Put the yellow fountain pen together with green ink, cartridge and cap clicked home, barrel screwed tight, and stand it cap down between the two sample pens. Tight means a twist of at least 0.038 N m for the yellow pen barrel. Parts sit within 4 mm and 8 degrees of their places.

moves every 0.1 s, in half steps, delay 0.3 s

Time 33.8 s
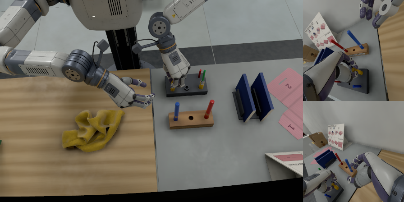C563 R491671347569564534544500410034t515522624i524571625m506571625r490540566l479539560e367653374 L514696370500600500445500584005t516463624i524444625m506442625r490460561l479460555e566608423

L500476500
L500460500500498500500
L500454500500494500500t501485495r500499499l500499499
L500440500500484500500e495480521
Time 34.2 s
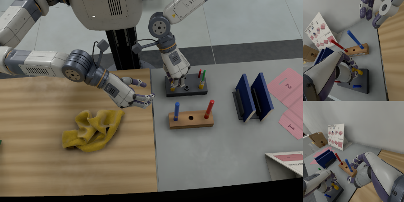C563 R491671347569564534544500410034t515522624i524571625m506571625r490540566l479539560e367653374 L514695370500600500445500584005t516463624i524444625m506442625r490459558l478459553e566607424

L500424500500468500500e493486510
L500408500500454500500m499509496r499498499l500500499e485480507
L503398500500448500500e481480499
R508504506 L512404501500444500500e477476501
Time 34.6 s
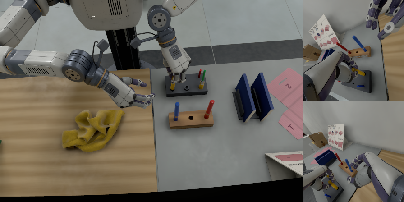C563 R491671347569564534544500410034t515522624i524571625m506571625r490540566l479539560e367653374 L514685370500600500440500580005t515463624i524444625m506442625r490458556l478458551e565604428

R525512517 L525422503500440500500e478476504
R546526535 L537446504500438500500e477476506
R564534548 L540466502501438498500e478480499
R577542554 L542482503503438500500e482486495
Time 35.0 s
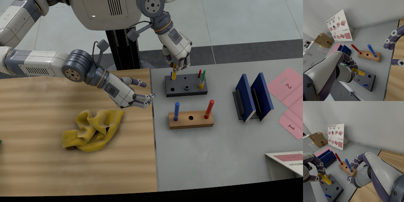C563 R491672348569564534544500410034t515522624i524571625m506571625r490540566l479539560e368653373 L515666371500600499415500553005t515463624i524444625m505442625r489457556l478458551e561599429

R581546552500502500500 L545490502500438500500e487494494
R584548547 L550496501500436500500e496498495
R588552542 L554498504500436500500e493494500
R590554536 L557502503501438498500e493494500
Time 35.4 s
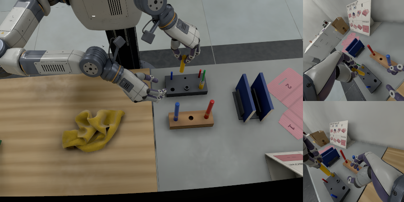C563 R504678357569564534544500410034t515522624i524571625m506571625r490540566l479539560e379656370 L523660371500600500401500514005t515463624i524444625m505442625r489457556l478458551e558597429

R588554528 L557502503501438498500
R580550522 L551502504500444500500
R563544518 L541502504500454500500
R546532515 L528500502500470500500
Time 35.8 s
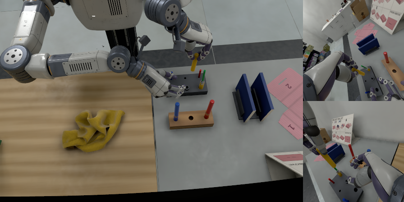C563 R521688365569564534544500410034t515522624i524571625m506571625r490540566l479539560e396663369 L533660372500600500404500472005t515463624i524444625m505442625r489457556l478458551e557596429

R532524513 L512500501
R528524512
R526524511
R525524513
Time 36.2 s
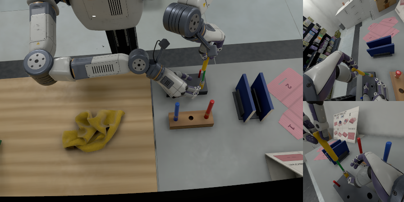C563 R533696368569564533544500410034t515522624i524571625m506571625r490540566l479539560e407669371 L541660372500600500416499446005t515463624i524444625m505442625r489457556l478458551e558597429

R524522512
R518516510
R509508504
hold
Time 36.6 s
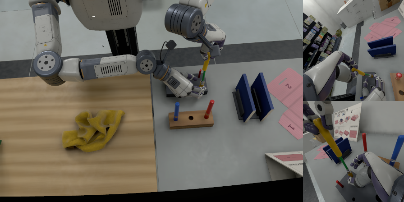C563 R538701370569564533544500410034t515522624i524571625m506571625r490540566l479539560e412672372 L541660372500600500416500446005t515463624i524444625m505442625r489457556l478458551e558597428

hold
hold
R499502502t500504500i500495500m500496500 L500504497503500495500
L498508496506500492500
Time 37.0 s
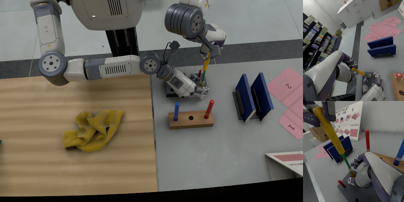C563 R540703371569564533544500410034t515522624i524571625m506571625r490540566l479539560e413673373 L541660372500600500416500446005t515463624i524444625m505442625r489457556l478458551e558597428

R499502502t500504500i500495500m500496500
Rt500504500i500495500m500496500
Ri500495500m500496500 L500500500
R502500501t500504500i500495500m500496500 Lt500485495
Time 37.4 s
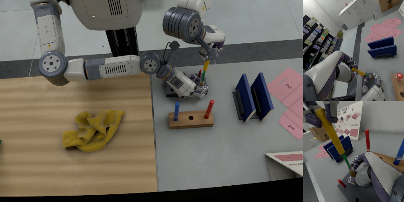C563 R540703371569564533544500410026t515526624i524566625m506567625r490540566l479539560e413673373 L540661372504600502416504446005t515463624i524444625m505442625r489457556l478458551e556596426

Rt500504500i500495500m500496500
Rt500504500i500494500m500496500
Rt500504500i500494500m500496500
Rt500499500i500499499m500496500
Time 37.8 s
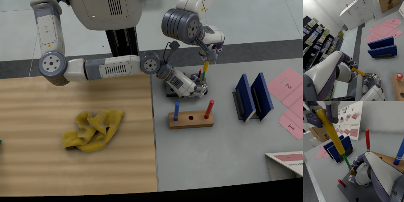C563 R540703371569564533544500410015t515531624i524560626m506562625r490540566l479539560e413674373 L541661372503600502416504446005t515463624i524444625m505442625r489457556l478458551e556596426

Rm500498500
Rt501508498i499495499m500498499l500500499
Rt501515496i499492498m500496498r500500497l501500497
R502500501
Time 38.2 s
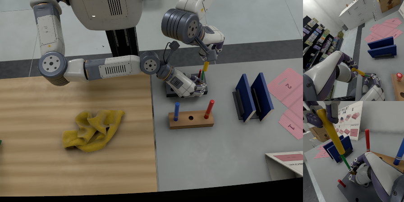C563 R540703371569564533544500410013t515530625i524558625m506558626r490540566l479539560e413674373 L540661372503600502416504446005t514463624i524444625m505442625r489457556l478458551e556596426

R503500502i498492497m500495497r500500497l501501497
Rr500500497l501500498
Rt502513496r500500497l500500498
Rm499495498r500500497l500500498
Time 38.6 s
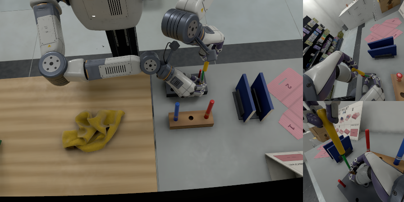C563 R540703372569564533544500410010t514533624i524556626m506558625r490540563l479540557e413674373 L540661372503600502416504446005t514463624i524444625m505442625r489457556l478458551e556596426

hold
Ri498492497r500501497l500501498
hold
hold
Ri498491497r499501498l500501498 L499502504
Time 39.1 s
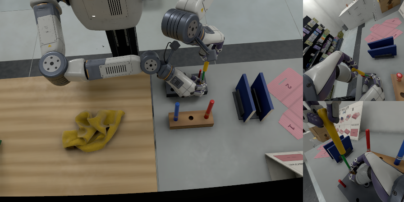C563 R541703372569564533544500410009t515533624i524556626m506558624r490541558l479540553e413674373 L540661372503600502416504446005t514463624i524444625m505442625r489457556l478458551e556596426

L500502507
Rt503514496r500501499 L500504507
Rr500502499 L501504506
Ri498490496 L500508503
L500508500
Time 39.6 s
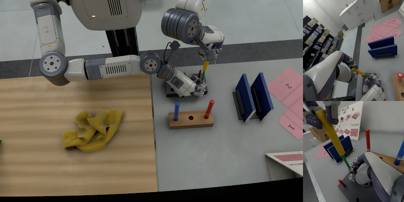C563 R541703372569564533544500410009t515533624i524556626m506558625r490542556l478542551e413674373 L540661373503600502416504446005t514463624i524444625m505442625r489457556l478458551e556596427

Rt502515495 L501510498
L501508498
Rt502516495
Ri498490496m500494498
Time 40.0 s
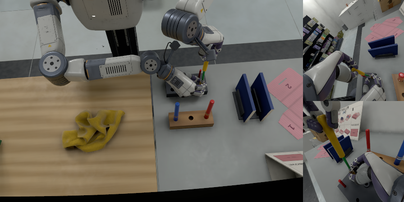C563 R541703372569564533544500410009t515533624i524556626m506558624r490543555l478542551e413674373 L540663373503600502416504446005t514463624i524444625m505442625r489457556l478458551e557596427

Rt503516495i498489496
hold
Rt503517495 L500504500
L501516498t502484494m500509495
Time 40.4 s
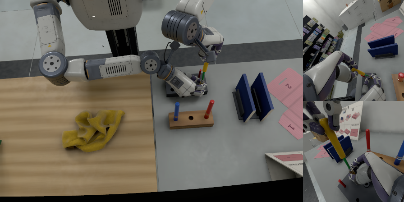C563 R541703372569564533544500410009t515533624i524556626m506558625r490543555l478542551e413674373 L541664373503600502416504446005t514463624i524444625m505442625r489457556l478458551e557597426

L500532497
L501542496e507516480
R501500498 L502544494
L502540494
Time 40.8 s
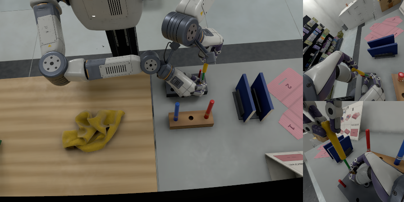C563 R540703372569564533544500410009t515533624i525556626m506558625r490543555l478542551e413674373 L541667373503600502416504446005t515463624i524444625m506442625r489457556l478458551e557597425

L502536497
R501500498 L501528498
L500520500
L500514500
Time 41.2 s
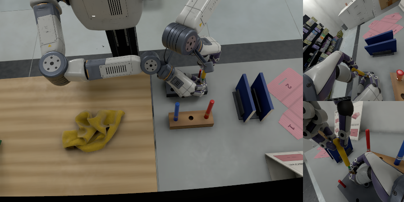C563 R541703371569564533544500410009t515533624i525556626m506558625r490543555l478542551e414673373 L541675371503600502416504446005t515463624i524444625m506442625r489457556l478458551e558600422

Ri497488495 L500510500
L500506500
L500506500
hold
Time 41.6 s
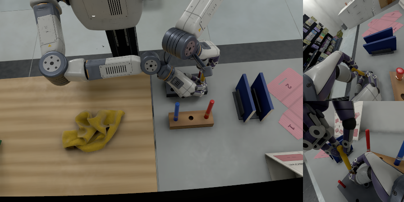C563 R541703371569564533544500410009t515533624i525556626m506558625r490543555l478542551e414673373 L541678371503600502416504446005t515463624i524444625m506442625r489457556l478458551e558601421

L503506500
L503506500500510500500
L500506500502522501500
L499506502502544501500
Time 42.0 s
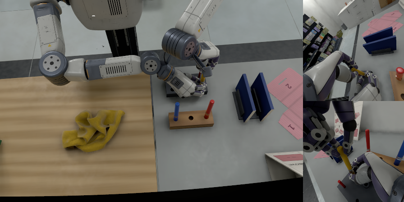C563 R541703371569564533544500410009t515533624i525556626m506558625r490543555l478542551e414673373 L541678372504600502416504446005t515463624i524444625m506442624r489457556l478458551e558601420

L499506502500564500500e528508530
L500506503500590500500
L502504501500610500500
L500500503499620502500
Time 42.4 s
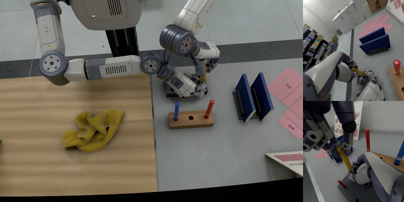C563 R541703371569564533544500410009t515533624i525556626m506558625r490543555l478542551e414673373 L541678372504600502405504470005t515463624i524444625m506443624r489457556l478458551e560601424

L499500504499622502500
L501500506500620500500e599614606
L502500504500616500500
L502502501500614500500
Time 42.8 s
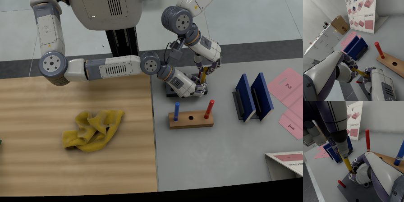C563 R540703371569564533544500410009t515533624i525556626m506558625r490543555l478542551e414673373 L541679372503600499411503545005t515463624i524444625m506443624r489457556l478458551e575610440

Rt503517494i496487495m500495498 L502502501497610500500
L502502501497606500500
L502502501500608500500
L503502500501608498500e498612506
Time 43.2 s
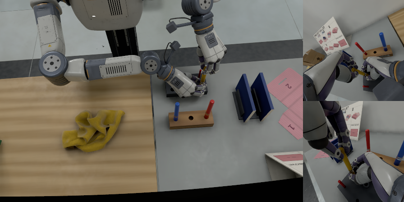C563 R541703371569564533544500410009t515533624i525556626m506558625r490543555l478542551e414673373 L541679372501600497467503594005t515463624i524444625m506443624r489457556l478458551e590642457

L503502500500614500500
L503500500500614500500
L504500501500608500500
L504502501500602500500t500485495m500508497
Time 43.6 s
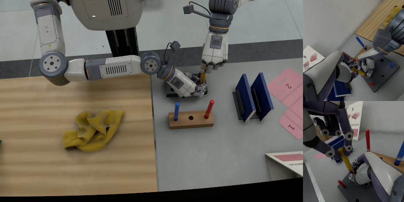C563 R541703371569564533544500410009t515533624i524556626m506557625r490543555l478542551e414673373 L541679372498600497539503592005t515463624i524444625m506443624r489457556l478458551e591667458

L504502501499600502500e488342479
L504500498499600502500
L501500496500604503500
L499500494500612503500
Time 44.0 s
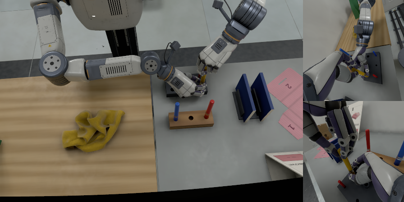C563 R541703371569564533544500410009t515533624i524556626m506557625r490543555l478542551e414673373 L542679373497600499590503544005t515463624i524444625m506442625r489457556l478458551e591645457

L496502495499614502500
Rm500496499 L498502496499604502500
L498500499500582500500
L500500500502544501500
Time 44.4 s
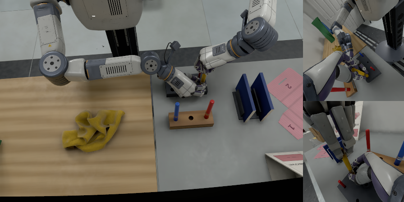C563 R541703371569564533544500410009t515533624i524556626m506557625r490543555l478542551e414673373 L542679372496600501596504473005t515463624i524444625m506442625r489457556l478458551e584626439

L500500500500516500500
hold
hold
Rt502514495i498489495m500496498 L500500500500496500500
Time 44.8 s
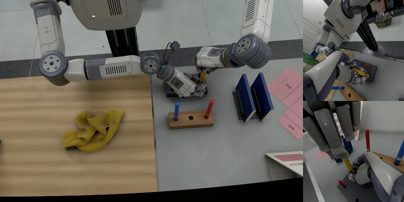C563 R541703371569564533544500410009t515533624i524556626m506558625r490543555l478542551e414673373 L541679372496600503580505440005t515463624i524444625m506442625r489457556l478458551e579623430

Rt501506498i499495498m500498499 L500500500502490501500
Rt500499500i500501500m500501500 L502500501502474501500
Rt500498500i500503500m500503500 L503498502500452500500
Rt500496500i500505500m500505500 L502498504500420500500
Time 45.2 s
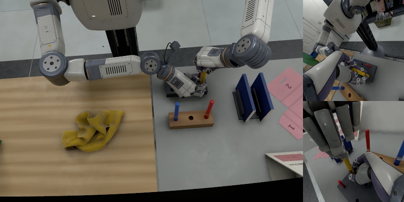C563 R541703371569564533544500410010t515532624i524555626m506557625r490543555l478542551e414673373 L541679372496600503581505442005t515463624i524444625m506442625r489457556l478458551e579623430

R500500503t500495500i500509500m500506500r500498504l500499503 L502500504499392502500
Rt500498500 L501500506499384502500
R499500504t500501500i500504500r500498507l501498506 L499500504497388500500
R499502502 L495500504497396500500t502485494m500509495
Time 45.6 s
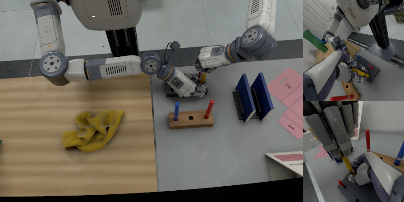C563 R541703371569564533544500410020t515528624i524562626m506563625r490542556l478541552e414673373 L542679372496600501599505487005t514463624i524444625m506442625r489457556l478458551e586629443

Ri500499500r500500504l500500503 L493500500499402502500
Rr500500502l500500502 L492500497499400502500
Rr500500502l500500502 L497498498500392500500
L498498499501384498500
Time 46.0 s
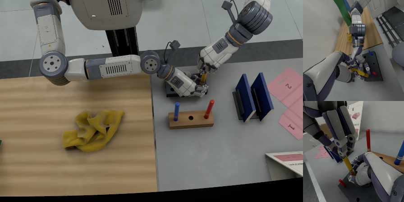C563 R541703372569564533544500410022t515528624i524565626m506565625r490541563l479539557e414674373 L541679373496600497583505555005t515464624i524444625m506442625r489457556l478458551e592656458

Rr500500501 L497498500501386498500
L497498500500390497500
L498500499500394497500
L500500497500396500500e483296483
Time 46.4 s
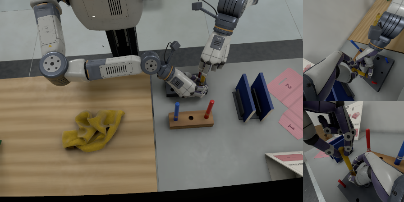C563 R541703372569564533544500410021t515529624i524565626m506565625r490541565l478539559e414674373 L541679373499600495524505597005t515464624i524444625m506442625r489457556l478458551e591668458

L498500496500396500500
L497498498500390500500e426294424
L496498495498384499500t503484495m499509496
L499500494498380499500
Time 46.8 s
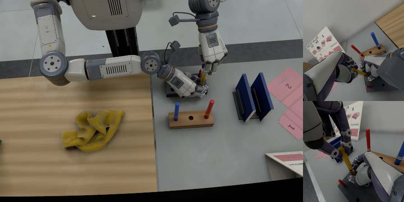C563 R541703372569564533544500410021t515529624i524565626m506565625r490541566l478539559e414674373 L541679372503600496455505589005t515464624i524444625m506442625r489457556l478458551e588633455

L500500493500376500500
L501500496500374500500
L501498496500374500500e425468408
L501498498501386498500
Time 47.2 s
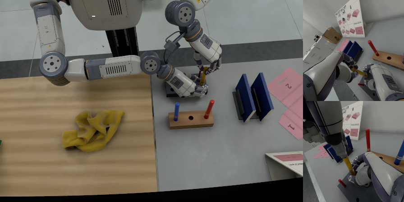C563 R540703372569564533544500410021t515529624i524565626m506565625r490541566l478539559e414674373 L541679372506600500405506531005t515463624i524444625m506442625r489457556l478458551e570605435

L504500498500402500500
L503500500500440500500
L502500501500474500500
hold
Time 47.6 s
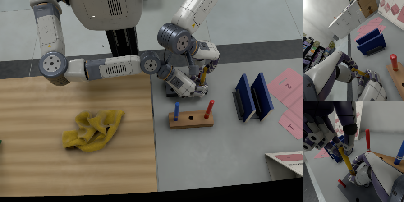C563 R541703372569564533544500410021t515529624i524565626m506565625r490541566l478539559e414674373 L541679371505600504411506456005t515463624i524444625m506443625r489457556l478458551e557600421

hold
hold
Rt500505500i500494500m500495500 L501500498
L501498498500502500500
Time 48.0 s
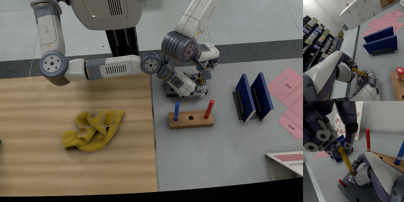C563 R541703372569564533544500410021t515529624i524565626m506565625r490541566l478539559e414674373 L541679372505600504416506446005t515463624i524444625m506442625r489457556l478458551e556601419

Rt500505500i500493499m500495500 L501498498500504500500
Rt500504500i500493500m500495500 L500500500500506500500
Rt500501500i499498500m500499500 L500500500502510501500
Rt501507497i498496498m500497498r500500499l501500499 L500500500502518501500t501485495m500508496
Rt501514495i498494497m499494497r500500497l501500497 L500500500499536502500
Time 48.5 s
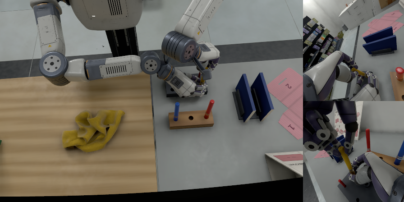C563 R541703372569564533544500410012t515533625i524559626m506560626r490541566l478539559e414674373 L541679371505600504415506447005t515463624i524444625m506442625r489457556l478458551e556601419

Rt502518494i498492497m499493497 L499500502499558502500e527504531
Rt501516495r500500497l501500497 L499500502499586502500
Rt501516495i499491497m500492497r500500497 L499500502500608500500
Rl500500498 L499500504498620499500
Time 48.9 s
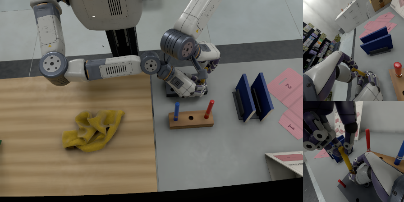C563 R541703372569564533544500410010t515534624i524557625m506559625r490541564l479539557e414674373 L541679371505600504407506463005t515464624i524444625m506442625r489457556l478458551e559601423

Rr500500497l500500498 L498500506498624499500e594572603
L499500504499622502500
Rr500501497l500501498 L502500504499620502500
L503500502499614502500
